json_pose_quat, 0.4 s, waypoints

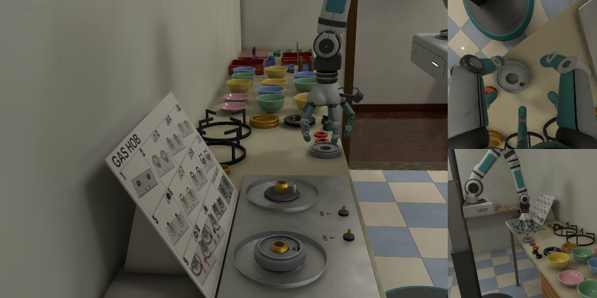R 397 -37 74, 0 1 -100, 100 1 0, 106, tips 0 -61 146, 58 -19 147, 36 49 146, -36 49 147, -58 -19 147. Base. Camera 505 1265 521, 13 -93 -35, -99 -13 -4
{"arm": {"position": [0.397, -0.037, 0.074], "rotation": [0.004, -0.703, -0.711, -0.003], "gripper": 0.106, "thumb": [0.000, -0.061, 0.146], "index": [0.058, -0.019, 0.147], "middle": [0.036, 0.049, 0.146], "ring": [-0.036, 0.049, 0.147], "little": [-0.058, -0.019, 0.147]}, "base": [0.000, 0.000, 0.000]}

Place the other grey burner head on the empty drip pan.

{"arm": {"position": [0.392, -0.065, 0.059], "rotation": [0.002, -0.703, -0.711, 0.001], "gripper": 0.107, "thumb": [0.000, -0.062, 0.146], "index": [0.059, -0.019, 0.146], "ring": [-0.036, 0.050, 0.147], "little": [-0.059, -0.019, 0.147]}}
